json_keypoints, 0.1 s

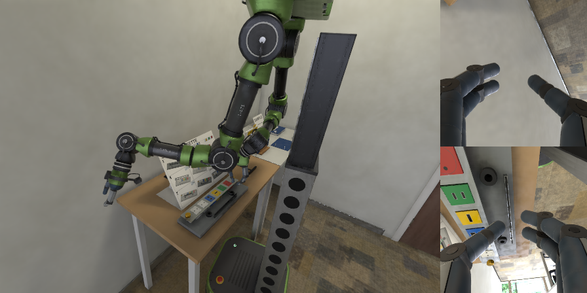R 155 22 937, -3 32 -95, -98 16 9, 19, tips 0 -19 146, 12 17 147, -12 17 147. L 533 454 1006, 47 17 -87, -64 74 -20, 34, tips 0 26 146, 12 -25 147, -12 -25 146. Base. Camera -80 851 1568, 34 -82 -46, -91 -41 6
{"right": {"points": [158.7, -17.0, 1050.0, 174.0, 18.9, 934.8, 135.8, 24.9, 938.2], "thumb": [0.0, -18.9, 146.0], "index": [11.5, 17.1, 146.6], "middle": [-11.5, 17.0, 146.7]}, "left": {"points": [476.7, 433.6, 1110.6, 515.5, 473.8, 1001.0, 550.2, 433.4, 1011.9], "thumb": [0.0, 26.4, 145.7], "index": [11.5, -25.1, 147.1], "middle": [-11.5, -25.0, 146.4]}, "base": [0.0, 0.0, 0.000]}

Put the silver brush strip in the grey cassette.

{"right": {"points": [147.1, -58.7, 1086.0, 166.9, -3.3, 979.7, 129.3, 2.1, 982.3], "thumb": [0.0, -18.7, 146.1], "index": [11.5, 16.5, 146.0], "middle": [-11.5, 17.2, 146.7]}, "left": {"points": [477.2, 432.8, 1110.8, 515.9, 473.0, 1001.2, 550.6, 432.6, 1012.1], "thumb": [0.0, 27.0, 145.2], "index": [11.5, -24.3, 147.0], "middle": [-11.5, -24.5, 146.3]}, "base": [-0.1, 0.1, 0.000]}
